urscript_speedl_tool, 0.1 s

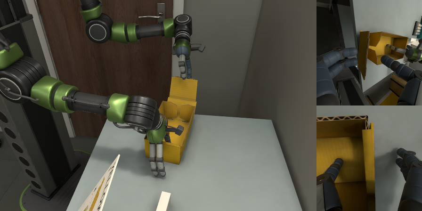R 11 635 559, 20 98 -10, -25 -5 -97, 115, tips 0 -67 146, 12 65 147, -12 66 147. L 97 519 842, 7 80 -59, -23 -56 -79, 44, tips 0 31 129, 12 -30 131, -12 -30 131. Base. Camera 1476, -1 61 80, 100 1 0

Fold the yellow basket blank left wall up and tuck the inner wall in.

speedl(in_tool([0.001, -0.003, 0.000, 0.00, 0.00, 0.00]), a=5) # right
rq_move(53) # right
set_thumb([0.000, 0.000, 0.000]) # right
set_index([0.000, 0.000, 0.000]) # right
set_middle([0.000, 0.000, 0.000]) # right
speedl(in_tool([0.016, -0.140, 0.017, 0.00, 0.00, 0.00]), a=5) # left
rq_move(165) # left
set_thumb([0.000, 0.000, 0.000]) # left
set_index([0.000, 0.000, 0.000]) # left
set_middle([0.000, 0.000, 0.000]) # left
set_base([0.000, 0.000, 0.00])
